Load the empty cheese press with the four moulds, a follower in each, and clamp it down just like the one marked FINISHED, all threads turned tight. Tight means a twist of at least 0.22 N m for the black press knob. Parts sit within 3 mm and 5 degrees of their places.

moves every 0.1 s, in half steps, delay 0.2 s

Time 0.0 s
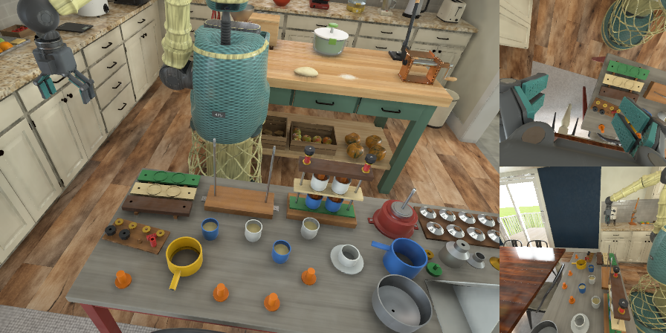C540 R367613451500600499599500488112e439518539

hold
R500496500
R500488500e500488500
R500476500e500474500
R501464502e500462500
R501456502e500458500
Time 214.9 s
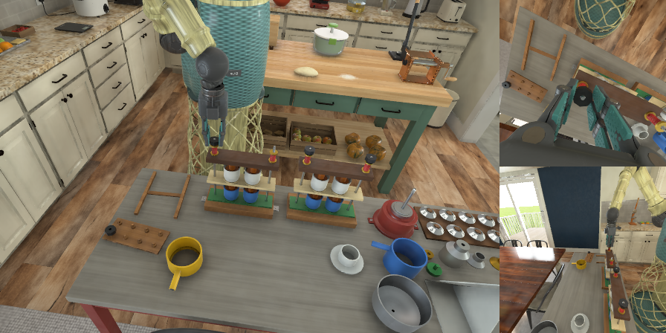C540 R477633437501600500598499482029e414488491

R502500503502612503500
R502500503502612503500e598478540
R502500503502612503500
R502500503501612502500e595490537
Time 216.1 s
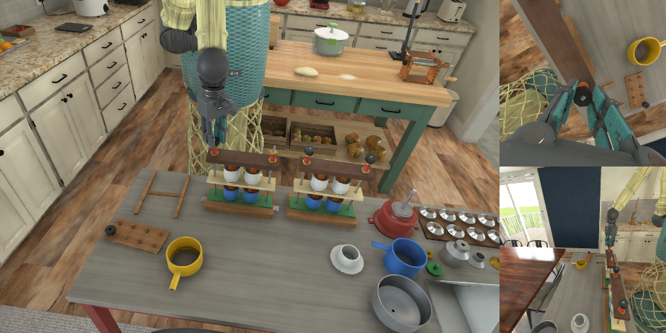C540 R477633437501600500420500440029e465482512

R502502503501498502511
hold
hold
hold
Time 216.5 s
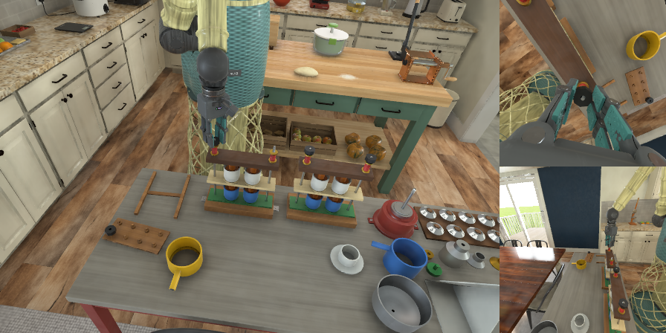C540 R477633437500600500418500443037e467483513

R498498501500486500500
R498498501500444500500
R500500500499406498500e418490470
R499500498499390498500
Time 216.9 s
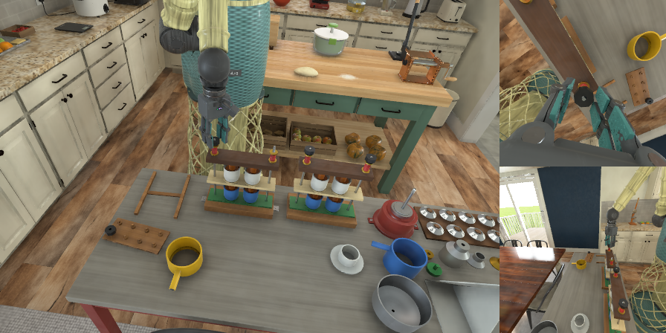C540 R477633437500600500424500435040e463482511

R499500498500388500500e404498461
R501498502500388500500
R503500500502388499500
R500500500502388499500
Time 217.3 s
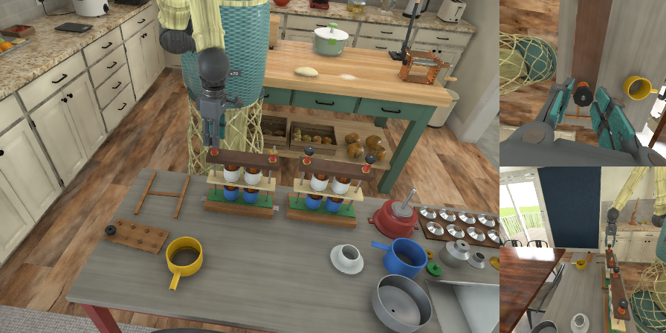C540 R477633437500600500494500400040e443481504

R500500500499388498500e405518457
R500500500499388498500
R500500500500388500500
R500498500500388500500e407538456
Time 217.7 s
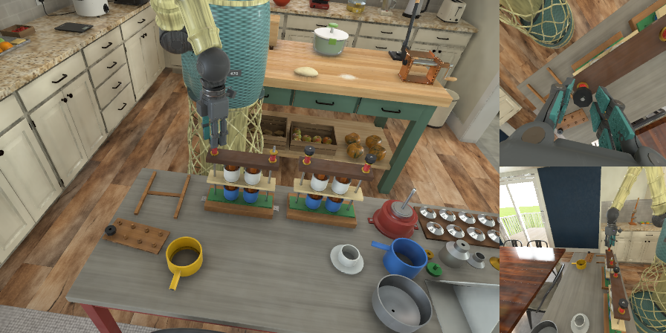C540 R477633437500600500570500429040e423485495

R501500502500388500500
R500500500500388500500e410548456
R500500500500388500500
R502500499499388498500
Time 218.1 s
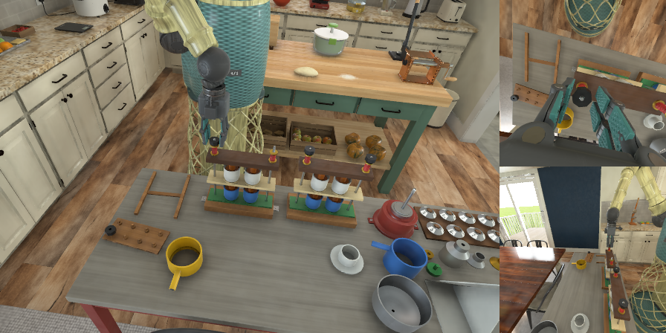C540 R477633437500600500600500505040e404493486

R503500500499388498500e424558461
R501500502500388500500
R500500500500388500500e439560464
R500500500500388500500
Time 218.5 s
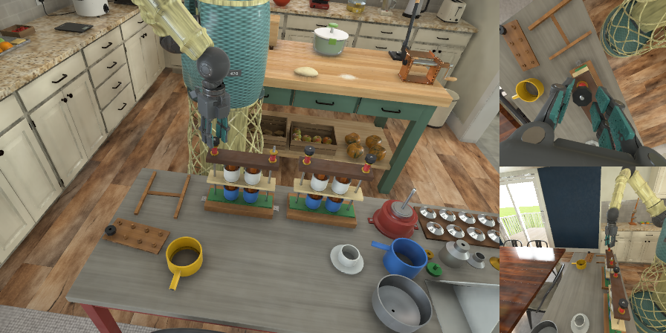C540 R477633437500600499563500578040e388505478

R501500502500388500500e451558470
R501500502500388500500
R500500500500388500500e460554475
R500500500500390500500
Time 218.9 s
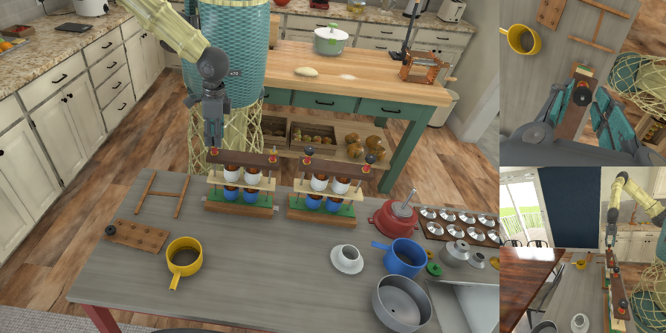C540 R477633437500600500485500599040e378517471

R501500502500392500500e468548479
R501500502500394500500
R501500502500394500500
R500500500500392500500e478542484
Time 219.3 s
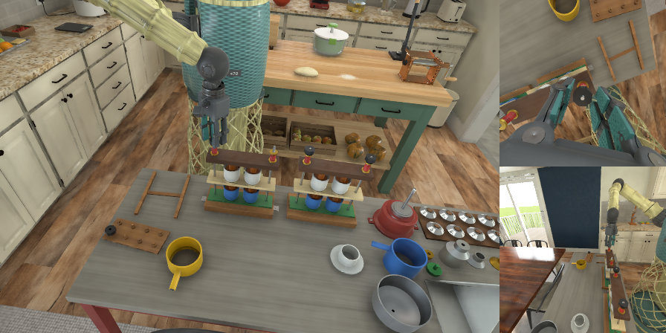C540 R477633437500600500418500557040e371527467

R500500500500392500500
R500502500500394500500e480540485
R503500500500396500500
R503500500500428500500
